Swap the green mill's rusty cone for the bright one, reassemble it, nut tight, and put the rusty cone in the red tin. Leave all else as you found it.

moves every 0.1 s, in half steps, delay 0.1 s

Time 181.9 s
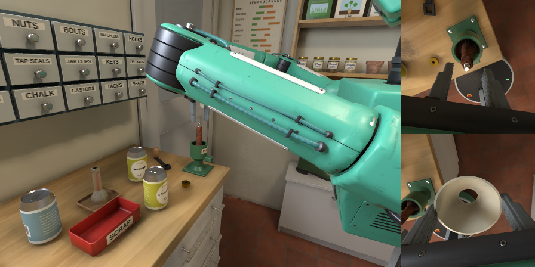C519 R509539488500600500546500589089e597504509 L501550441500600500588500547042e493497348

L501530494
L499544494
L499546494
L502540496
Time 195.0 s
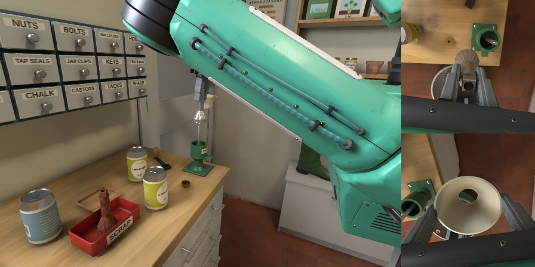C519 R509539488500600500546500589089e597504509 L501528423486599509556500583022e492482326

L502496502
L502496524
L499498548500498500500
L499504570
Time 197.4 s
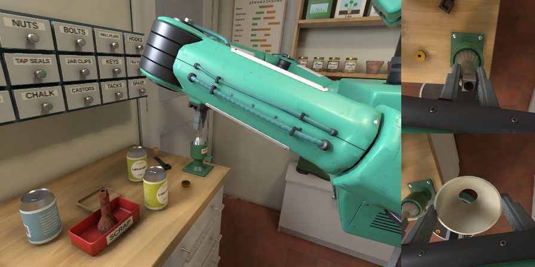C519 R509539488500600500546500589089e597504509 L500560441487599508554500584022e491498345

L504518496
L504514498
hold
L502502496500502500520
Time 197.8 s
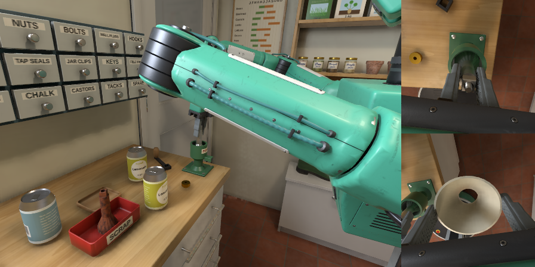C519 R509539488500600500546500589089e597504509 L500565441487599508554500584022e491499345

hold
L502498496500500500500
hold
L500494498
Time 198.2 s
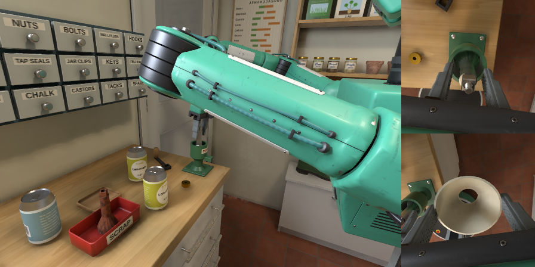C519 R509539488500600500546500589089e597504509 L501565441487599508554500584042e491499345

L500470498
L502440496
L503414494
R501494492 L509406487
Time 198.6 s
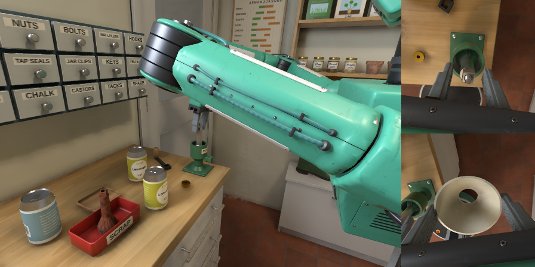C519 R509539488500600500546500589089e597504509 L501555440487599508554500584042e492495344

R497488470 L523416467
R492482441 L538434444
R489476413 L552456424
R487474399 L559472413e494468440
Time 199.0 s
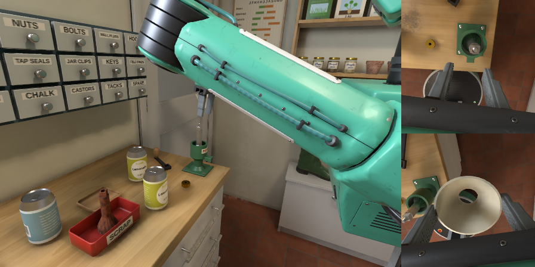C519 R507536478500600500546500589089e593502507 L508541431486599509554500584042e492486336

R485476395 L565486411e496472440
R485480393e448474465 L567494411e496478442
R485490395e448476465 L565500413e494486444
R485502397e446484465 L562502415e495486448
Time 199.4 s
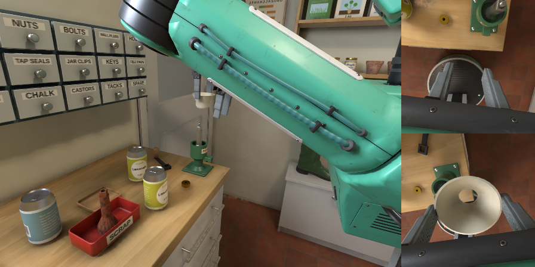C519 R504533456500600500546500589089e583496500 L521539413486599509554500584042e492481323

R489524409e449498471 L553506426
R490546427500500498500e458510478 L542508441
R496572458e473528495 L527506467
R498588484e484538506
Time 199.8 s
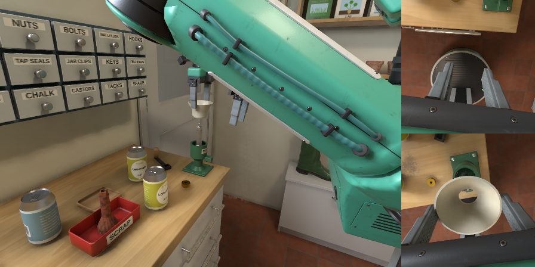C519 R501542441501600501546499589089e575498496 L530541401487599508554500584042e492479316

R502590500e495544515 L502498500500500500500
R502582502e495542513
R502562500e495534509
R502542498e496520504
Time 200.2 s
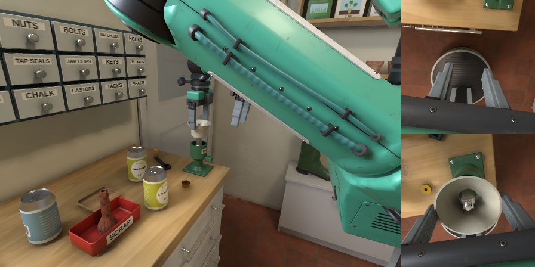C519 R501559441501600500546499589089e574506499 L530541401487599508554500584042e492478316

R502528498
R502524498
R502514498
hold
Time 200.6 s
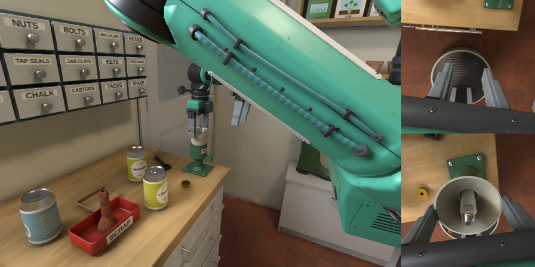C519 R501565441501600500546499589089e573508499 L530541401487599508554500584042e492479316

hold
R502498498500500500521
hold
hold
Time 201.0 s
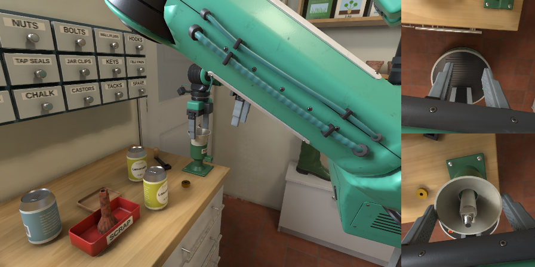C519 R501565441500600500546500589110e573508499 L530541401487599508554500584042e492479316

hold
R500492498
R500466498500502500500
R494440499500506500500
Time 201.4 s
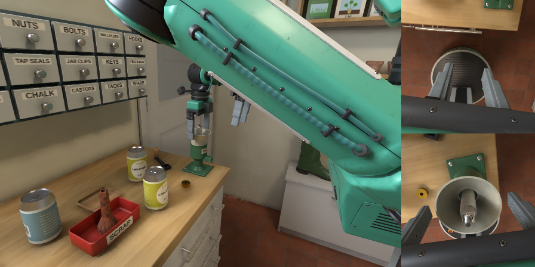C519 R501563441501600500547500588110e573507499 L530541401487599508554500584042e492479316

R472436497500514502500
R445454496500522502460
R421494496500526500460e445494457
R407530498500530500460e435512452
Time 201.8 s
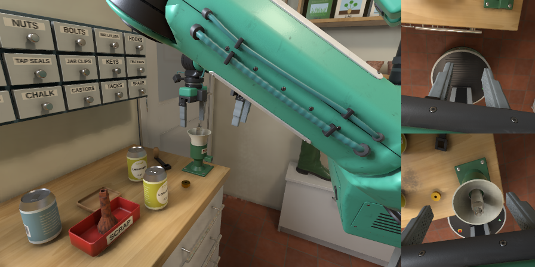C519 R491554441500600500559500581084e567503493 L530541401487599508554500584042e492479316

R411562497500532500462e435528454
R423580498500532500500
R440592500500530502500
R456600501500530502500
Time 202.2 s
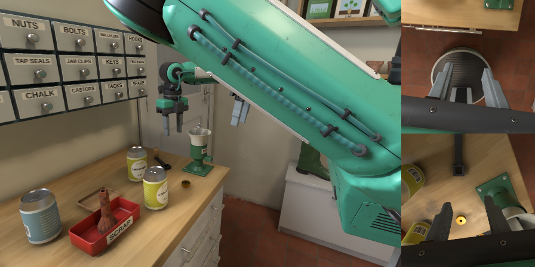C519 R474570441501600500575499566046e556510485 L530541401487599508554500584042e492478316

R474590501500526502500
R488572499500520502500
R498542498502512502500
R502514498
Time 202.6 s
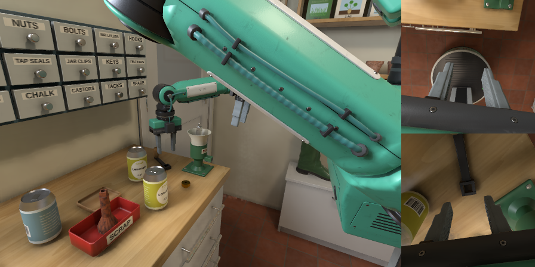C519 R470585441501600500584499554046e552518483 L530541401487599508554500584042e492478316

hold
hold
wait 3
R502498500
hold
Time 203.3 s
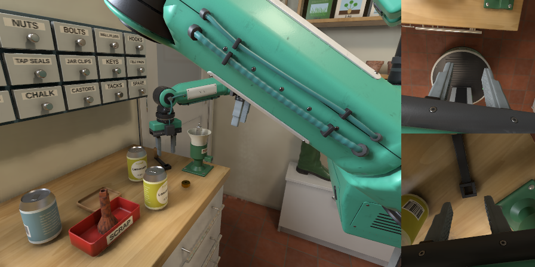C519 R470585441500600500584500554046e552518483 L530541401487599508554500584042e492478316

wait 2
R502520500500498500500
R502544500
R502556500500498500500
R502554498
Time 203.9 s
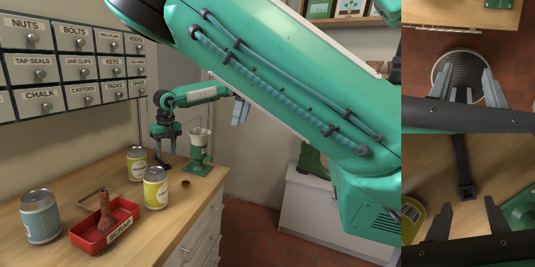C519 R470591441500600500584500555046e552522483 L530541401487599508554500584042e492478316

R502544498500498502500
R502532498
R502514500
R502504500500500500500
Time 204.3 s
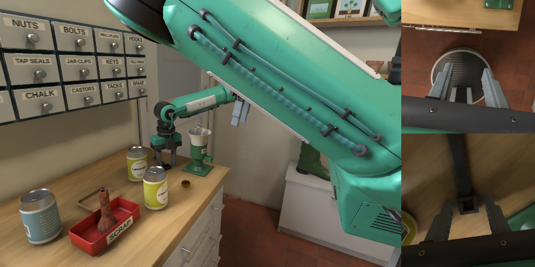C519 R470600441500600500583500555046e551526483 L530541401487599508554500584042e492478316

hold
R502498498
R502498498500500500460
R502498498500500500460
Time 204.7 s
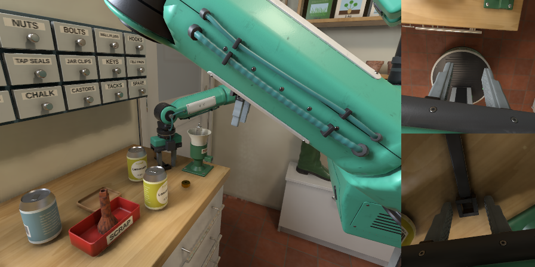C519 R470600441500600500583500556046e551526483 L530541401487599508554500584042e492478316

R502498498500500500460
R502498498500500500490
R502498498500500500490
R502498500500500500490
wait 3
